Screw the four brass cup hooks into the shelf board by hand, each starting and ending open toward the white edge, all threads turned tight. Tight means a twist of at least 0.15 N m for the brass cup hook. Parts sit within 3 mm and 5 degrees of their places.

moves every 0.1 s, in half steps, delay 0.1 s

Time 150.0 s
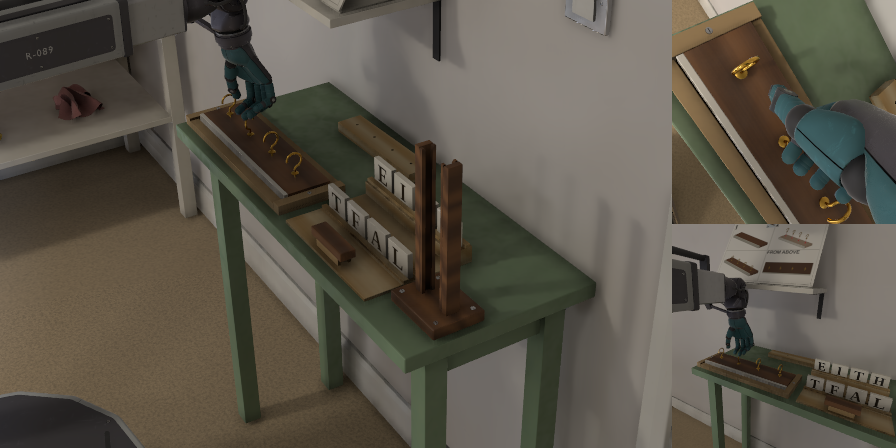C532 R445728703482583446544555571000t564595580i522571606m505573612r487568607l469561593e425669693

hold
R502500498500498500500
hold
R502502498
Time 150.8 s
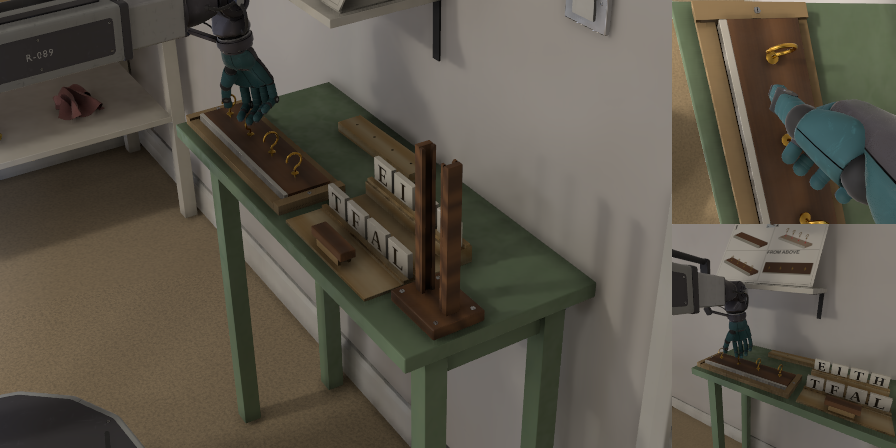C532 R446733702487582444538556573000t564595580i522570606m505573612r487568607l469561593e426673693

R493518505504542503500
R487508512508580503500
R486500518509598505500
R488498520509602505500
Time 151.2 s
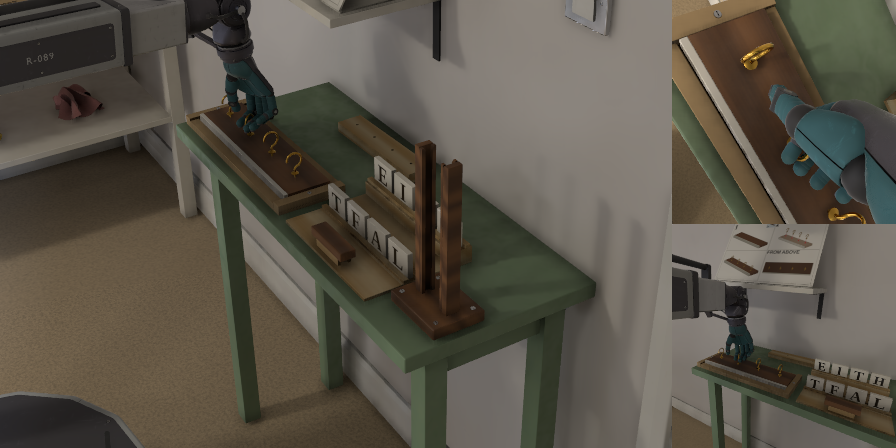C532 R442734705461583461567555550000t564595580i523570606m504573612r487568607l469561593e426675693

R493500523509602505500
R499498524509602505500
R505498524507604505500m501500500
R509498523505604505500
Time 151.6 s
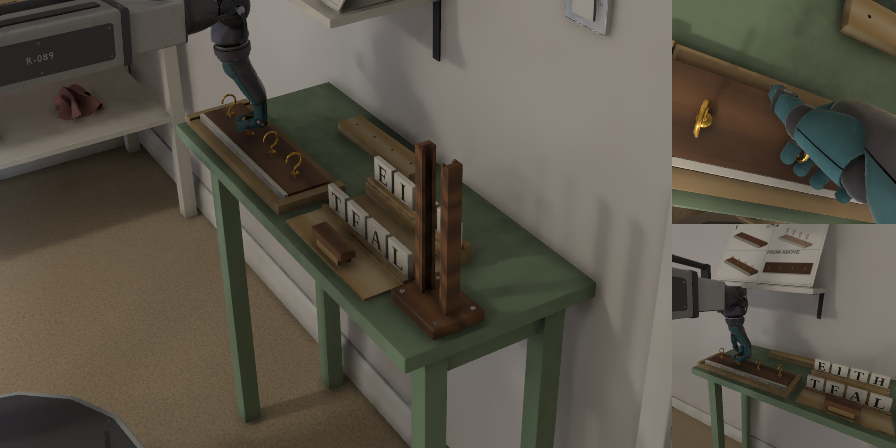C532 R440734712444583503582556493000t564595580i523570606m504573612r487568607l469561593e426675694

R515496520505604507500i498502500
R518496518507604509500
R522496515507604507500m501500499
R526496511509604507500
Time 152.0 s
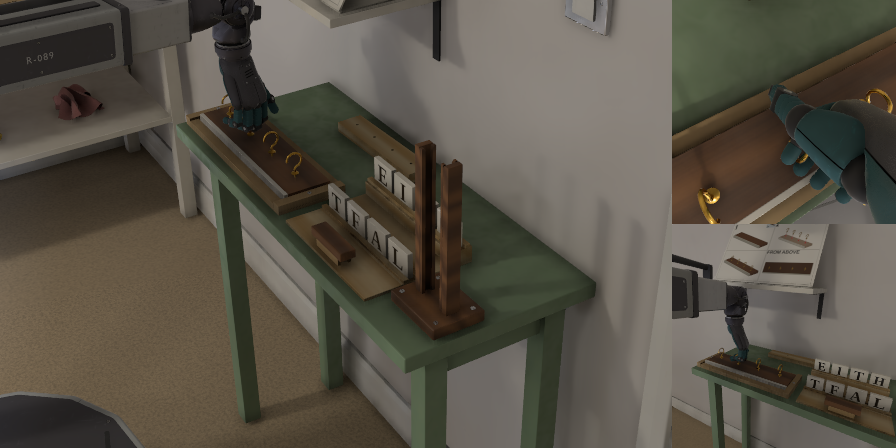C532 R444734719459579546553562441000t564595580i523570606m505573612r487568607l469561593e427675694

R527496505509604505500
R528496499511604505500i499503501
R528496495510604503500m501500500
R527496491510604501500
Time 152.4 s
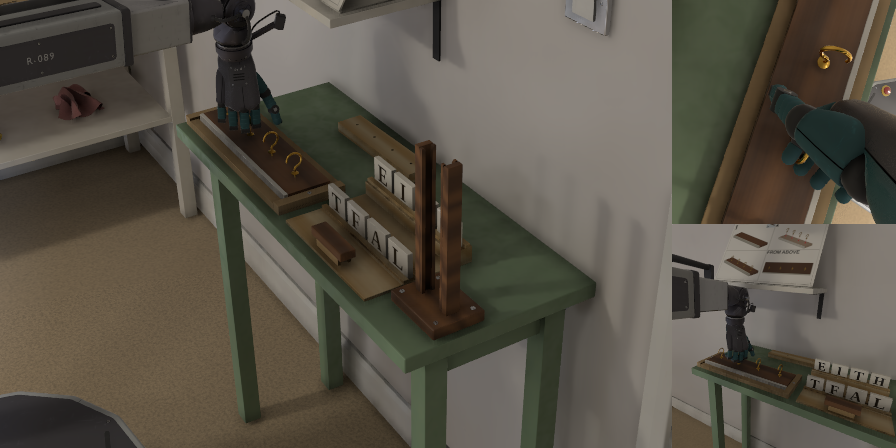C532 R452733721509573567489568428000t564595580i522571606m505573612r487568607l469561593e427675693

R525496487508604501500
R522498483506590501500i499502500
R509500491502530500500
R496498500498472498500
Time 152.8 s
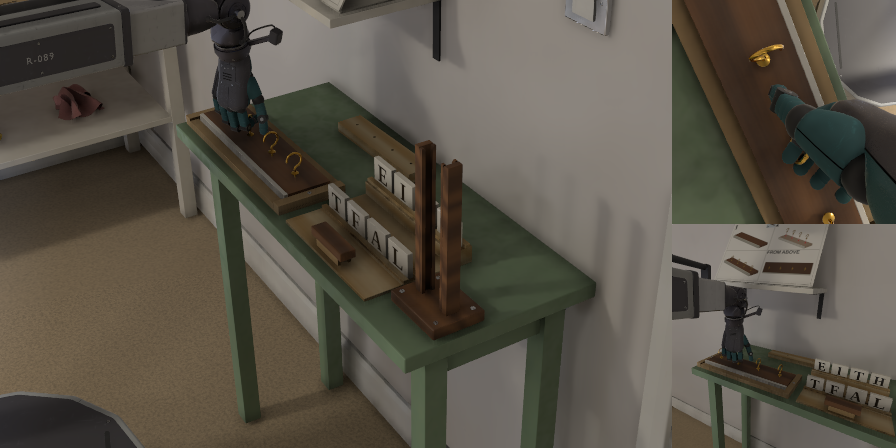C532 R456733719538571559459570442000t564595580i522571606m505573612r487568607l469561593e425675692

R496486502498466498500m502499499
R500474500498484500500
R502470498m501499499
R500474498500490500500i500499500
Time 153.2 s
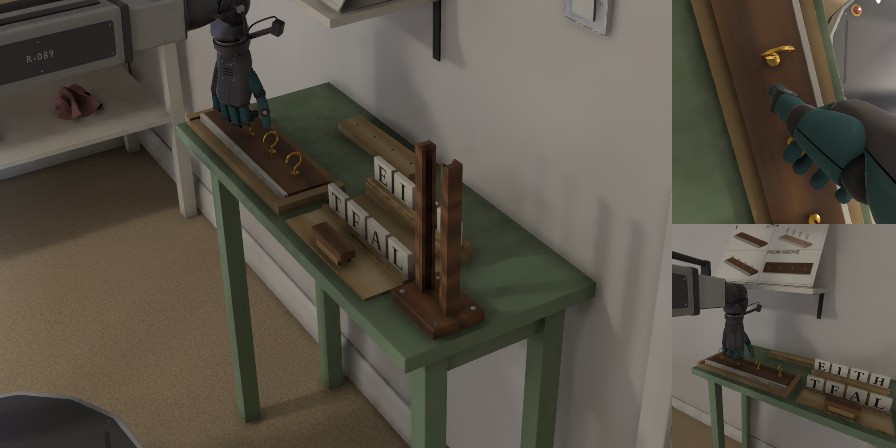C532 R455728719529572563469569435000t564595580i521573606m506573611r487568607l469561593e426671692

R492486501496454500500i501498500
R483496506494416499500m499500501
R478500505492398499500
R476502499490394497500
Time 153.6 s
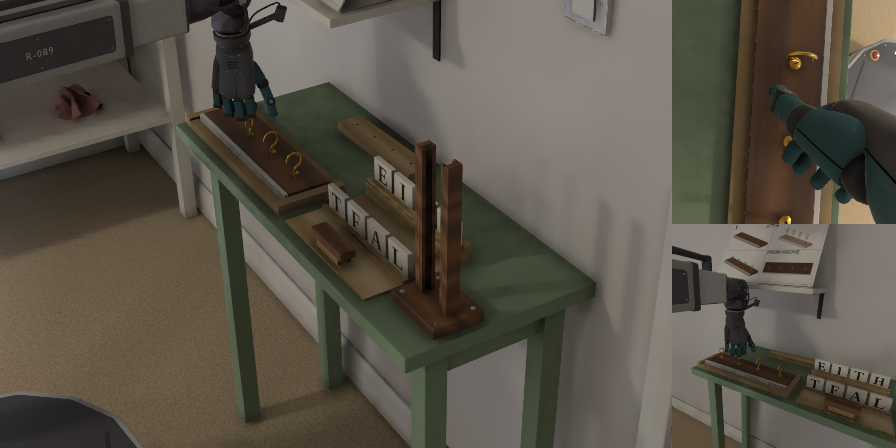C532 R450727720495575566506567426000t564595580i522571606m505573612r487568607l469561593e427670693

R477502495489394495500
R476502489491394495500
R480502482491394495500
R481502478493394493500
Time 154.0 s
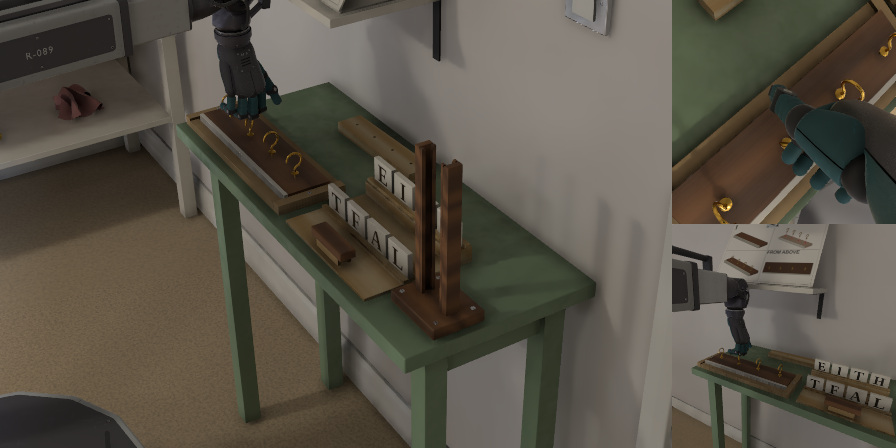C532 R443727717454580538561560449000t564595580i522571606m505573612r487568607l469561593e427669694

R487502477495394493500
R491502473495394493500
R497502472495394495500
R503502471493394495500
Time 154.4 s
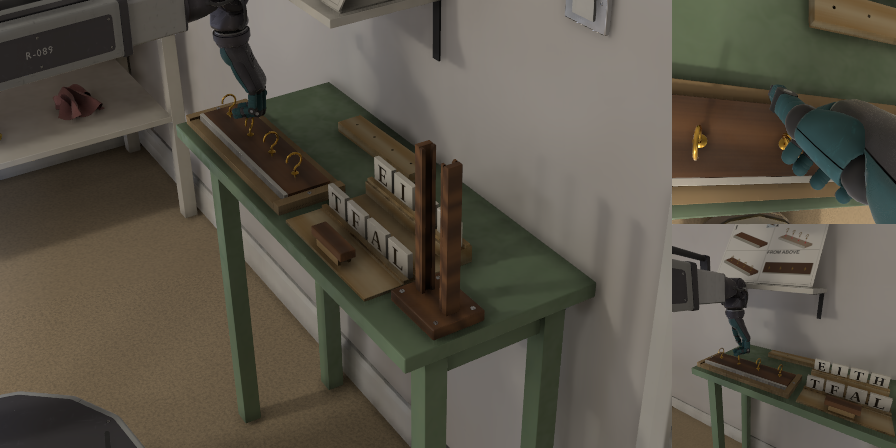C532 R441728710445583492583555507000t564595580i522571606m505573612r487568607l469561593e426670693

R509502473493394495500
R513500474491394495500
R517498478491394495500
R520498481491402495500
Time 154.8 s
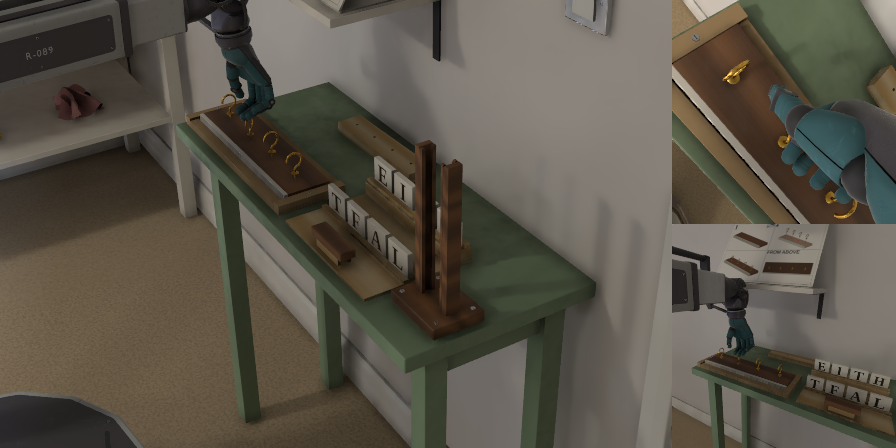C532 R444728704472583452556555562000t564595580i522571606m505573612r487568607l469561593e426670693

R515500488494438497500
hold
R502500498
R502498498500500500500
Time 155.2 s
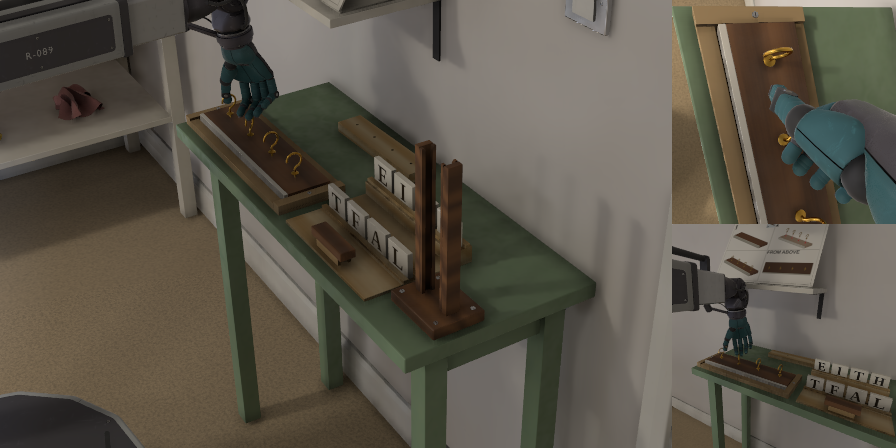C532 R446728702487582444538556574000t564595580i522571606m505573612r487568607l469561593e426670693

hold
hold
R500514498
R500528498
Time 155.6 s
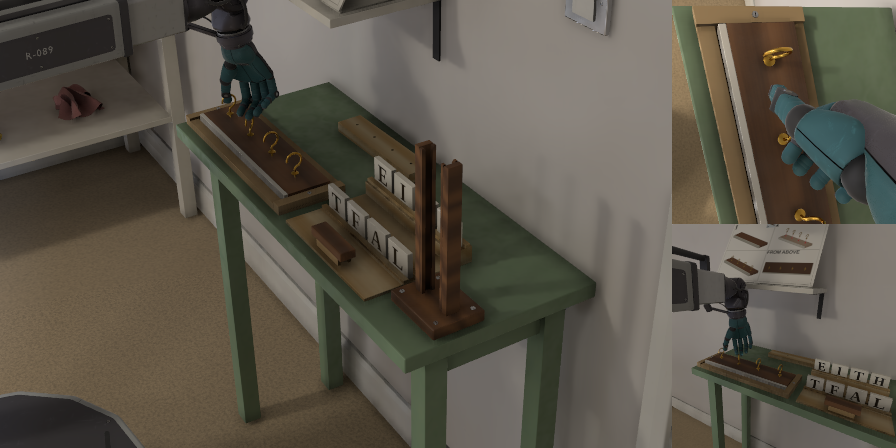C532 R446729702488582444538556574000t564595580i522571606m505573612r487568607l469561593e425670693

R502532500
R502528500502506500500
R495518505504536501500
R487506510506568503500m500501500
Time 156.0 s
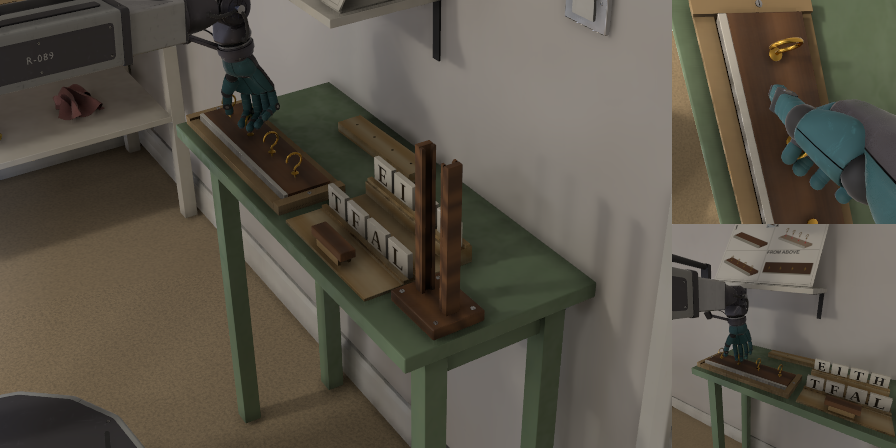C532 R445735702481582447546556570000t564595580i522571606m505572612r487568607l469561593e426675693

R486502514509582505500
R488500516509584505500
R492500517507586505500i499500499m500499499
R496500519507584505500
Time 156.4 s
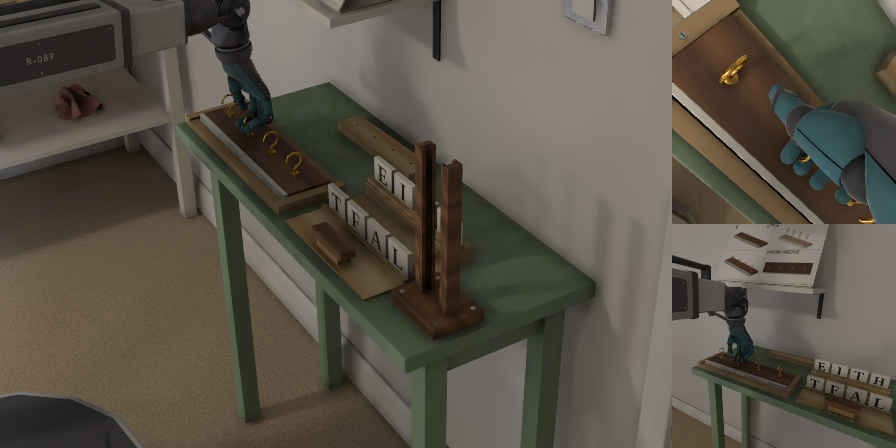C532 R441735707452584473577555533000t564595580i523570606m504574612r487568607l469561593e425675693

R500498514506570503500
R501498510504556503500i499501500
R503498508502546502500i499502500m501499500
R505498507502538502500
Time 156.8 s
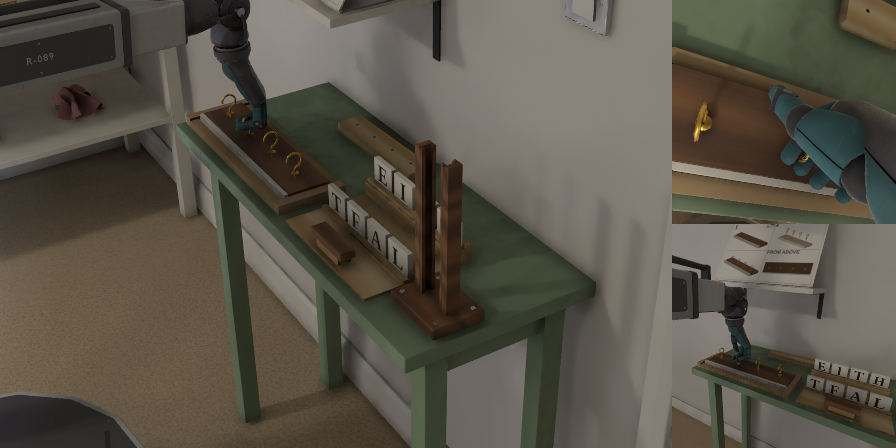C532 R440735712444583499583556499000t564595580i523570605m504573612r487568607l469561593e425675693

R504498501502522502500
Ri498501501
R504500498500502500500
hold
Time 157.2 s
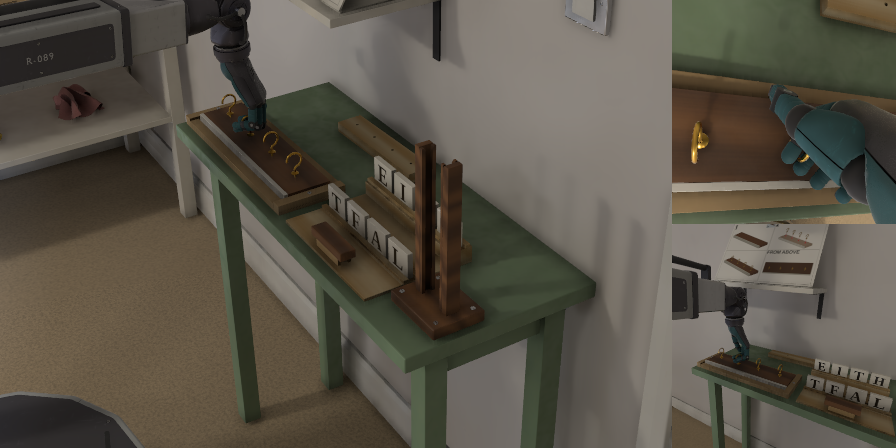C532 R440735713444583505582556492000t564595580i523570606m505573612r487568607l469561593e426675693

hold
Ri499502500m501499499
R503500496500504500500
R504500498500510500500
